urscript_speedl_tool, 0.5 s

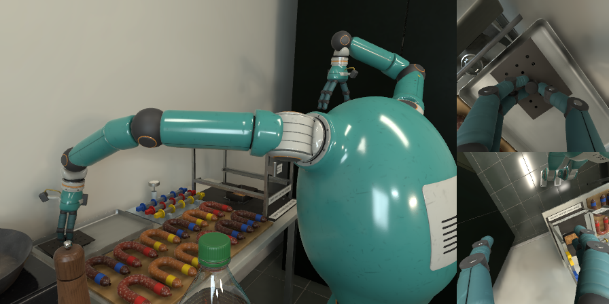R 417 102 1244, 0 100 0, -83 0 -55, 126, tips 0 -75 146, 12 74 147, -12 74 147. L -468 465 858, -17 98 -5, -23 1 97, 11, tips 0 15 145, 12 -15 146, -12 -13 146. Base. Camera 504, 0 23 97, 100 -1 0

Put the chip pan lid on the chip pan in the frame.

speedl(in_tool([0.000, 0.000, 0.000, 0.00, 0.00, 0.00]), a=5) # right
rq_move(0) # right
set_thumb([0.000, 0.000, 0.000]) # right
set_index([0.000, 0.000, 0.000]) # right
set_middle([0.000, 0.000, 0.000]) # right
speedl(in_tool([-0.009, 0.016, -0.159, 0.00, 0.00, 0.00]), a=5) # left
rq_move(255) # left
set_thumb([0.000, -0.011, -0.006]) # left
set_index([0.000, 0.008, -0.004]) # left
set_middle([0.000, 0.009, -0.006]) # left
set_base([0.000, 0.000, 0.000])
